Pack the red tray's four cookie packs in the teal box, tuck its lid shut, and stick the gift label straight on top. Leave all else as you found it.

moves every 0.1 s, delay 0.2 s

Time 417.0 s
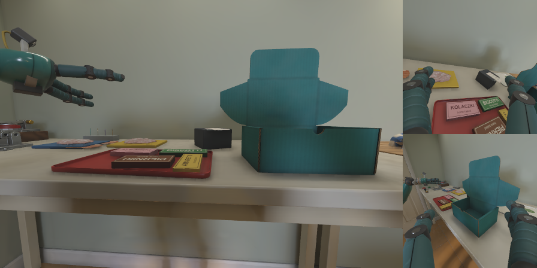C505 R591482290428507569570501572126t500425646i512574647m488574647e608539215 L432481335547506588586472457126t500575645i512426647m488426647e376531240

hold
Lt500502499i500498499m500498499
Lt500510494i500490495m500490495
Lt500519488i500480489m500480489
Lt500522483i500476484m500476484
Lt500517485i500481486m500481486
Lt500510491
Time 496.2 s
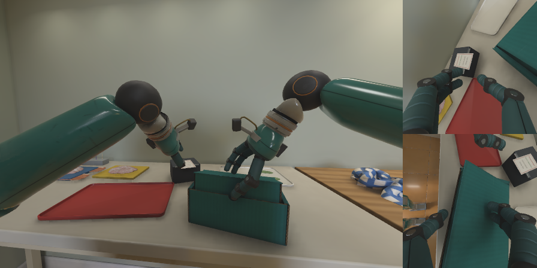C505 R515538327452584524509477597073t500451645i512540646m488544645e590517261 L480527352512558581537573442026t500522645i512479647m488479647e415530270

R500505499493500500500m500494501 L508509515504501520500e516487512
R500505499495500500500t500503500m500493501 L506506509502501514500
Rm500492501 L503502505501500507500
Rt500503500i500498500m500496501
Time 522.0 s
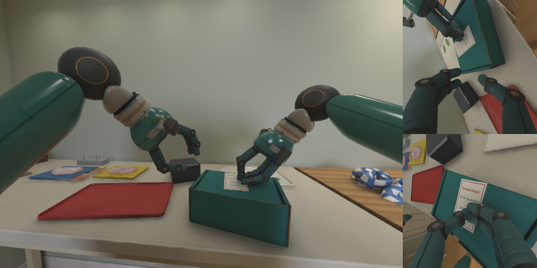C505 R523541334449581530586548516000t500494645i512503646m488501644e587524258 L488523328554567550451574454030t500524645i512477646m488477646e413536265

R488504493
R484504499
R483504502
R484504504
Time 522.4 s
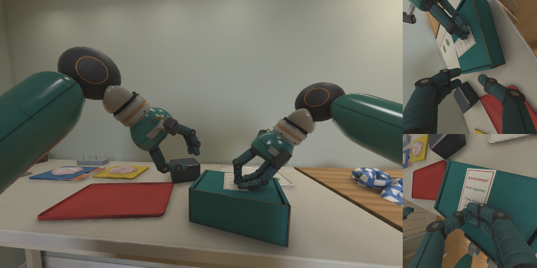C505 R518541330449581530586548516000t500494644i512503646m488502643e586527257 L488523328554567550451574454030t500524645i512477646m488477646e413536265

R487504508
R491504512
R496504516
R501504519m500506503
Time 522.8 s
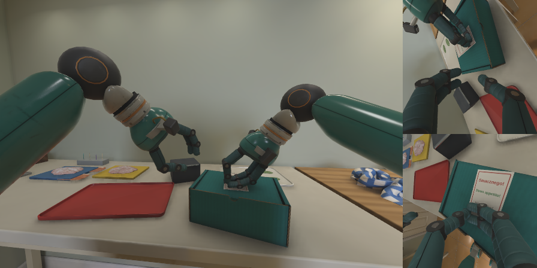C505 R513541332449581530586548516000t500493644i512503646m488501643e582526259 L488523328554567550451574454030t500524645i512477646m488477646e413536265

R503504520
R504504520
R504504520
R505504520
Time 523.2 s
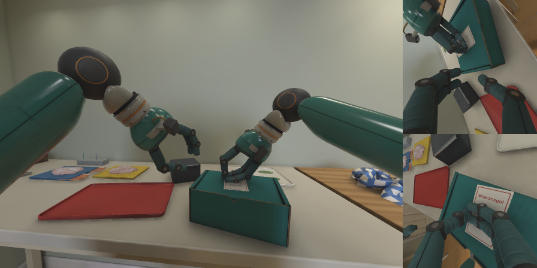C505 R513541340449581529586548516000t500493645i512503646m488500643e579523263 L488523328554567550451574454030t500524645i512477646m488477646e413536265

R505505520t500501499
R505505519
R507505517
R510505513m500508504
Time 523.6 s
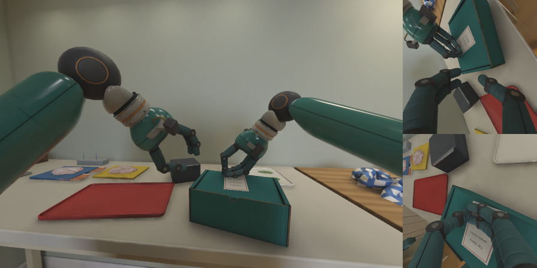C505 R515541347449581529586548516000t500492644i512503646m488499642e576519266 L488523328554567550451574454030t500524645i512477646m488477646e413536265

R513505506m500509504
R514504499
R510505492
R505505487
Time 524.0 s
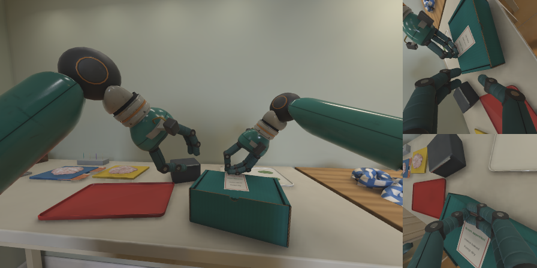C505 R519541351449581530586548516000t500492644i512502646m488499642e576516268 L488523328554567550451574454030t500524645i512477646m488477646e414536265

R501505483t500501500
R498505482
R497505483
R497505483t500501499m500508503
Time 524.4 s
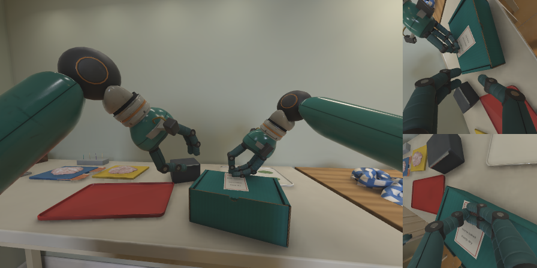C505 R520541345449581530586548516000t500492644i512502646m488500643e580520264 L488523328554567550451574454030t500524645i512477646m488477646e413536265

R497505483
R497505483
R497505484
R497505483
